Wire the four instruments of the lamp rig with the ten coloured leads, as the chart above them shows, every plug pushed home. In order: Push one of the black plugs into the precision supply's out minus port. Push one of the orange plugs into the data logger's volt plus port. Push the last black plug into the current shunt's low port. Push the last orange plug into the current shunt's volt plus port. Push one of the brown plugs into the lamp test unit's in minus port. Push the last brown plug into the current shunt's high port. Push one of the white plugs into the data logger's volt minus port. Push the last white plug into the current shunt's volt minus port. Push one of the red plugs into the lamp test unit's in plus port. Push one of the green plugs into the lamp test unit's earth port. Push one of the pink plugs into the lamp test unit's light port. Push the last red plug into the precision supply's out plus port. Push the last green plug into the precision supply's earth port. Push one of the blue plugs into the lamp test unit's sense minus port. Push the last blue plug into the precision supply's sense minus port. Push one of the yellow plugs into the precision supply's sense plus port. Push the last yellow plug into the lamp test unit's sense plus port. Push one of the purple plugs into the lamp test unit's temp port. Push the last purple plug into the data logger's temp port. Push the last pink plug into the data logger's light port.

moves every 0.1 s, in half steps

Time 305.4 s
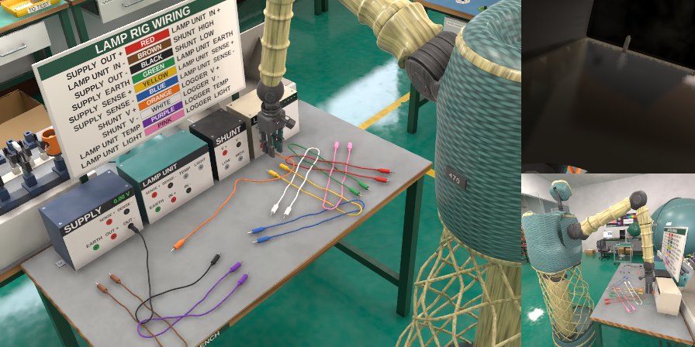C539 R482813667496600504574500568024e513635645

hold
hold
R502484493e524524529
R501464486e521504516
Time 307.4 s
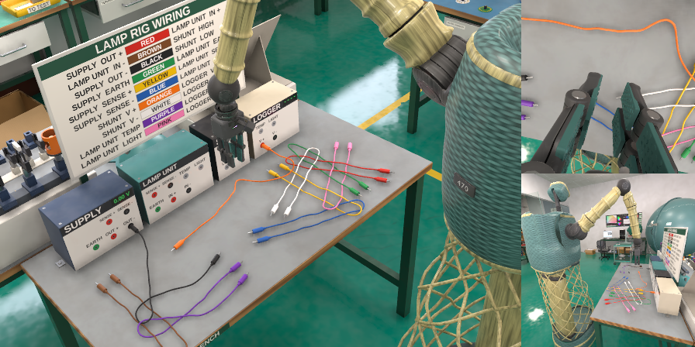C539 R454771602499600502574499568024e499601600

R466454409497500500500e503476462
R466452404e503480465
R464452405e499484463
R463454409
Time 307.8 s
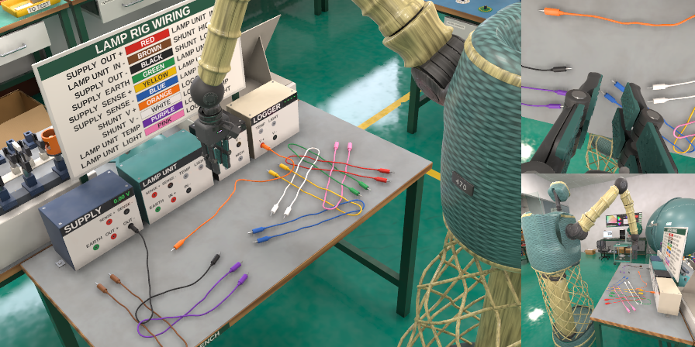C539 R445761583499600501574500568024e499595588

R461456413
R461458422
R461460428
R465458426
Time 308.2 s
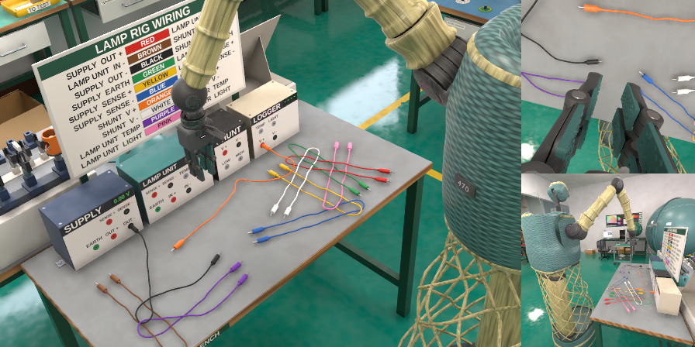C539 R437752565500600501574500568024e499591578

R473460430e505490476
R480466440e502494485
R485476460e501496486
R488486478497500500500e500496489
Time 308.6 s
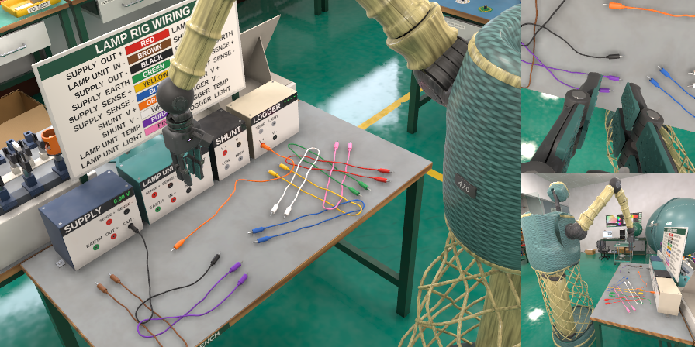C539 R432744553499600501574500568024e500589572

Re500500497
hold
R503498497
hold
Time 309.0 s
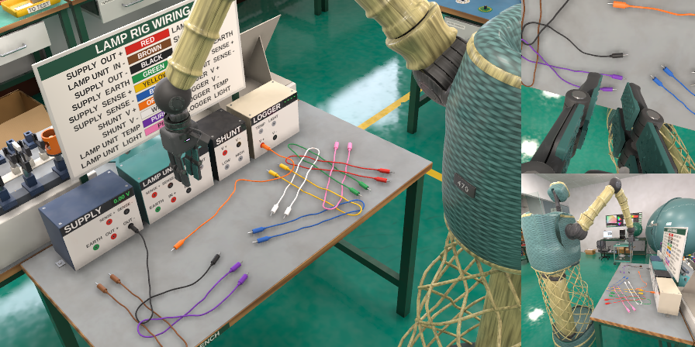C539 R431744552500600500574500568024e500589572

R501500501
hold
hold
R500502503
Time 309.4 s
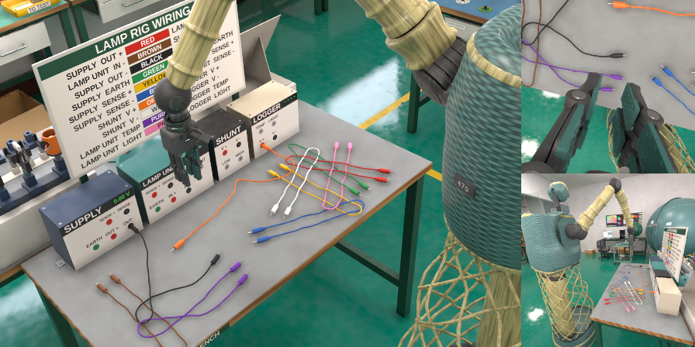C539 R431744552500600500574500568024e500589572

R498502504
hold
hold
hold
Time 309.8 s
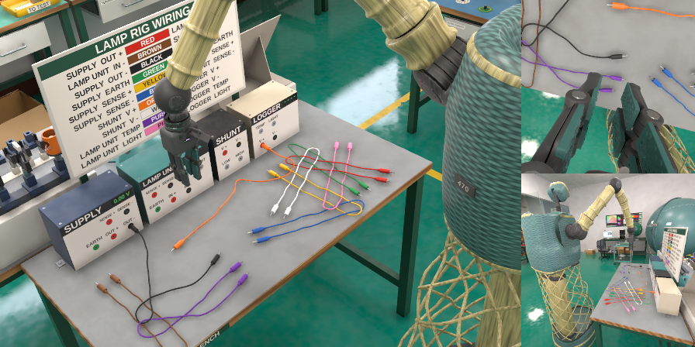C539 R431745553500600500574500568024e499590573

hold
R501502499
R500510500e500512503
R500524500e500526503
R500540500e499540501
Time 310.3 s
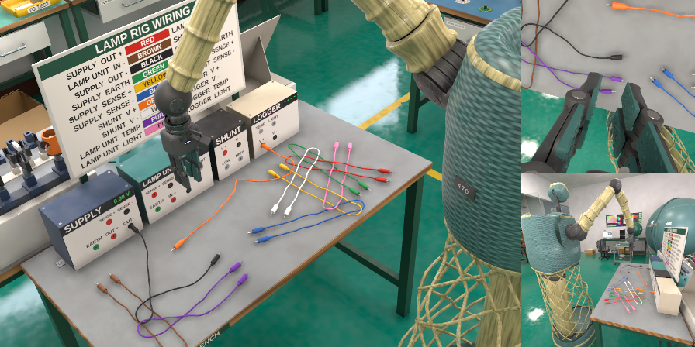C539 R431747553500600500574500568024e499592573

R501550499e494546497
R501550499e494546497
R501542499e499542499
R500538500e500542500
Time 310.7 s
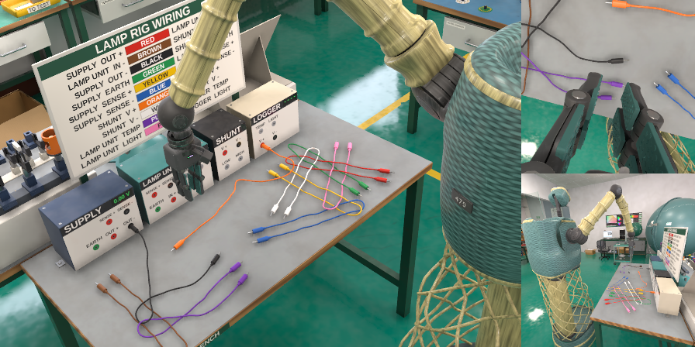C539 R431758553500600500574500568024e498602572

R500536500e501540501
R501538499e501540501
R501540499e500542500
R501540499e500542500
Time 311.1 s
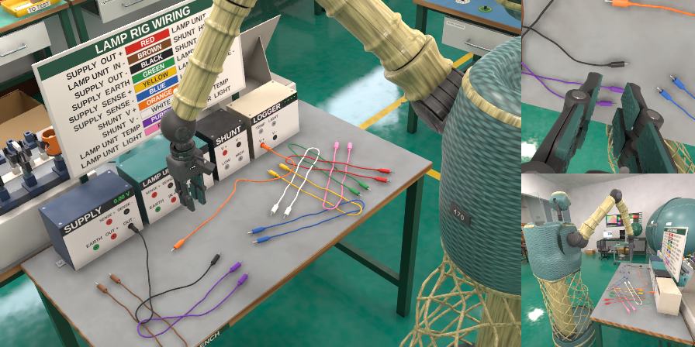C539 R431767553500600500574500568024e498611572

R500530500e506536503
R501514499e508524503
R501502499e504508502
Re499500499
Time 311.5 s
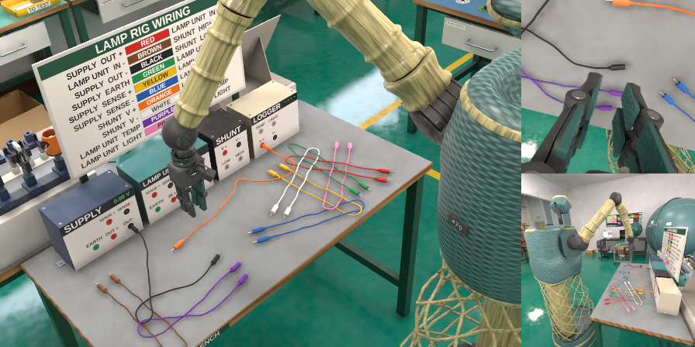C539 R431771553500600500574500568024e500616573

hold
hold
hold
R503500500
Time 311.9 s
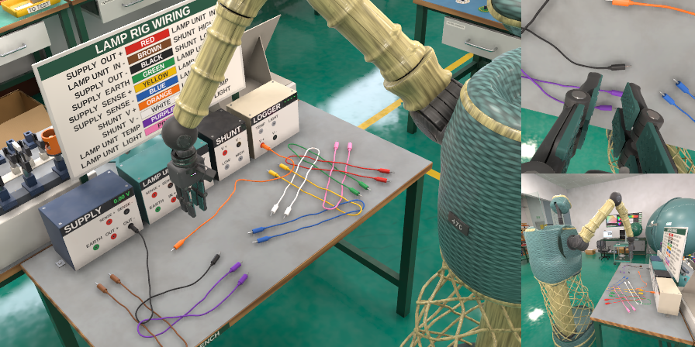C539 R431771553500600500574500568024e499616573

B501500501
R504500502 B502500501
R506500503 B503500500
R508500503 B504500499
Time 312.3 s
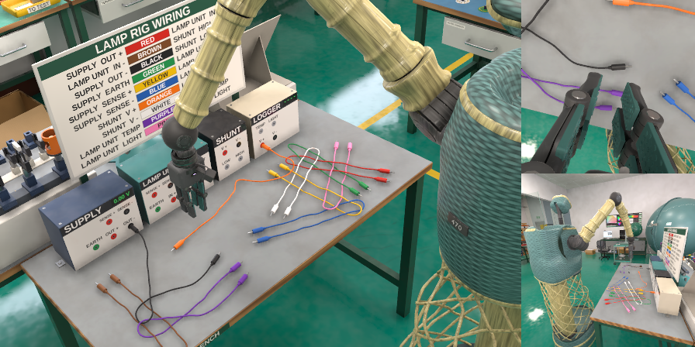C539 R431771552500600500573500568024e499616572

R510500502 B505500500
R511498503 B505500500
R513498505 B506500500
R514498506 B507500500
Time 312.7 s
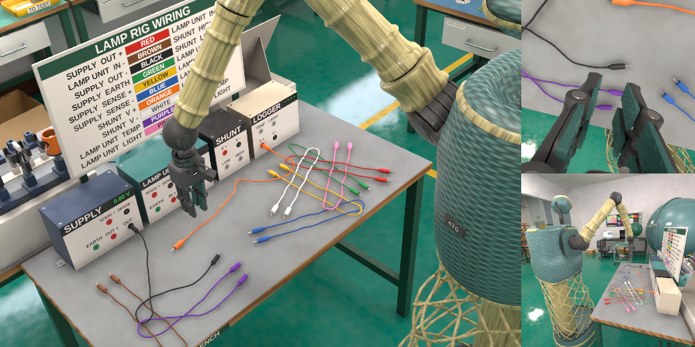C539 R431771552500600500573500568024e498615572

R514500506 B508500499
R515500508 B509500499
R518500508 B510500500
R521500508 B511500500
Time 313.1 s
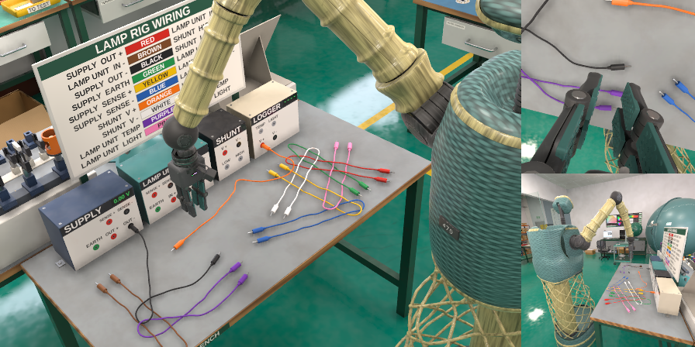C539 R431771553500600500574501568024e496613571

R522500509 B511500500
R522498509 B512500500
R524498511e512494510 B513500500
R524500511e512494510 B513500499
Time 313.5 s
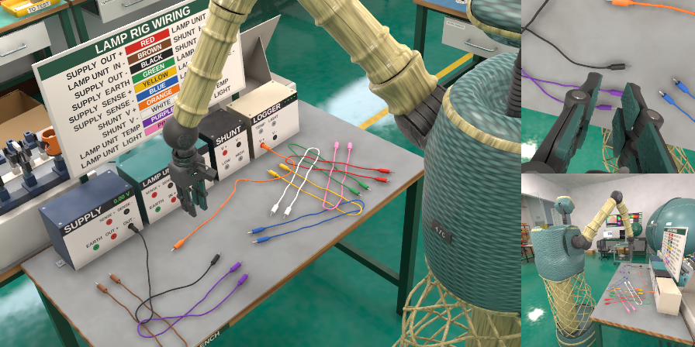C539 R431771553499600500574501568024e494612570

R526500514e511492509 B514500499
R528498512e513490505 B515500500
R528500510e513492505 B515500500
R526500511e513492505 B515500500
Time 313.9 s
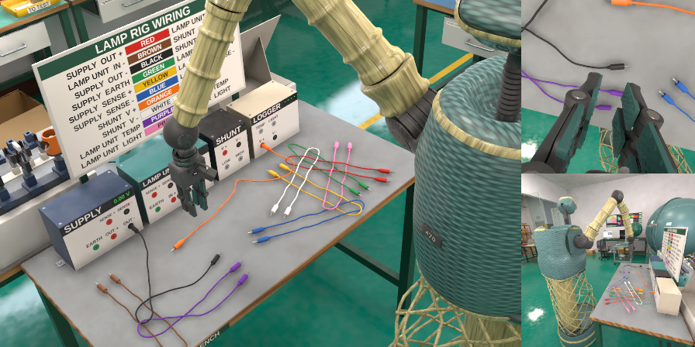C539 R431771553499600500574501568024e491610569

R529498514e514490506 B516500500
R530498515e514490506 B516500500
R531500513e514492506 B516500499
R532500514e514492506 B517500499
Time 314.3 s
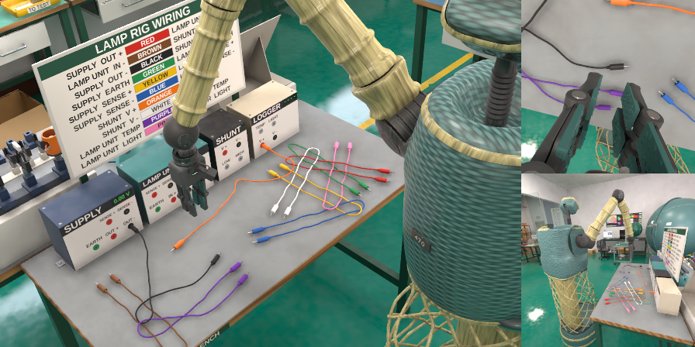C539 R432771553499600500574501568024e488608568

R533498516e515492508 B517500500
R532498514 B517500500
R532500514 B517500500
R533500516 B518500499
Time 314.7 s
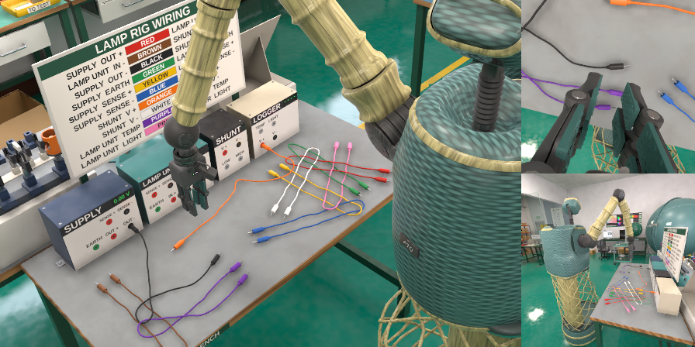C539 R432771553499600500574501568024e485606566

R532498514 B518500500
R531498513 B517500500
R532500514 B517500500
R535500514 B518500499
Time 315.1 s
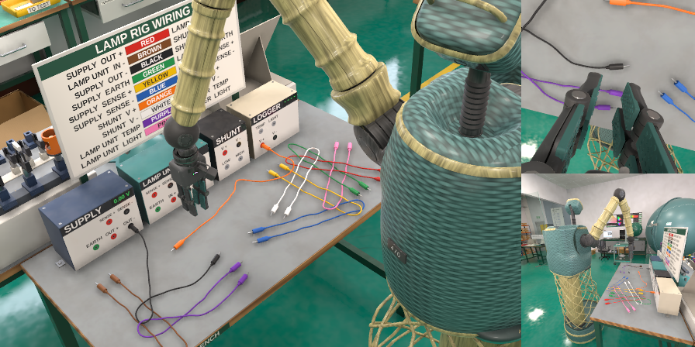C539 R432771553499600500574501568024e482604564

R532500514 B518500499
R530500515 B517500500
R532498514 B516500500
R532498514e517494509 B516500500
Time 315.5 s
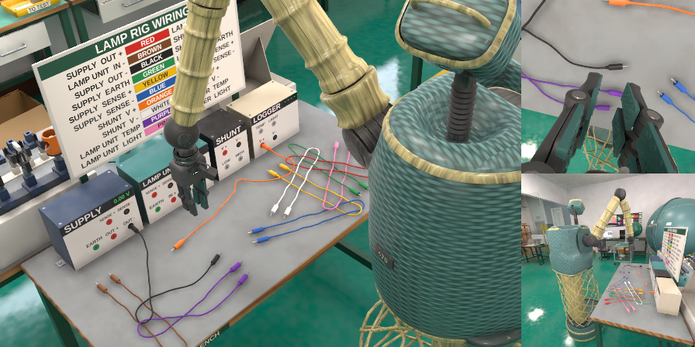C539 R432771554500600500574501567024e478602562

R531498513e514494509 B516500500
R528500512e512494508 B516500500
R528500512e511494503 B516500500
R528500512e511496503 B515500500
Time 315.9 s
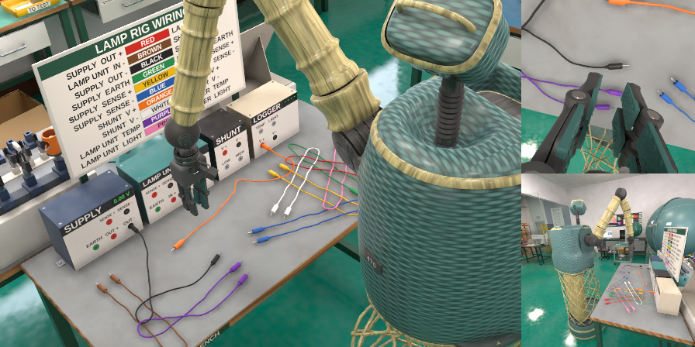C539 R432771554499600500574501568024e475601561

R528498512e511494503 B514500499
R526498511e511496503 B514500499
R524498511e511496503 B513500500
R522500509e511496503 B513500500
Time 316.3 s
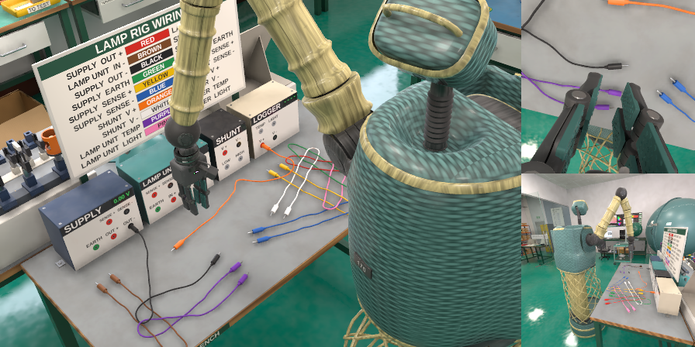C539 R432771554499600500574501567024e473599559

R524500508e510496502 B512500500
R522500509 B511500500
R519498509 B510500500
R518498508 B510500500
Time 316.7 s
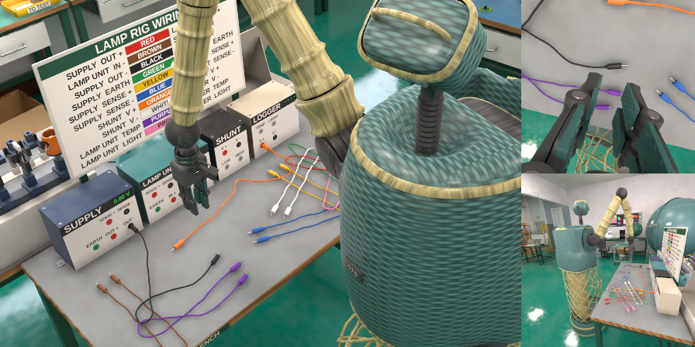C539 R432771554499600500574501567024e470599558

R517500506 B509500500
R515500505 B508500500
R514498506 B507500500
R513498505 B507500500
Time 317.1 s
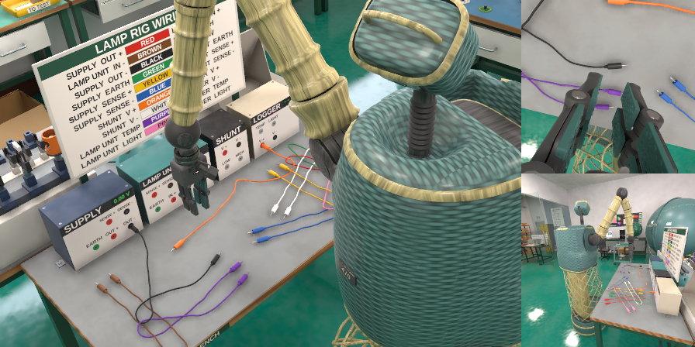C539 R432771554500600500574501567024e469598557

R511500503 B506500500
R508500503 B504500500
R508500503 B503500500
B503500500
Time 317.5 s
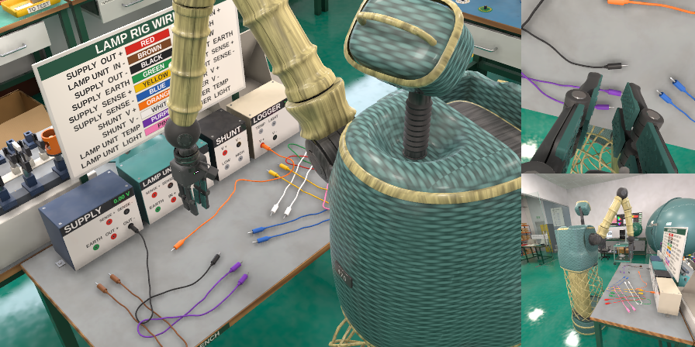C539 R433771554500600500574500567024e468598556

R503498500
hold
R497500494
R492500488500498500500 B501500499
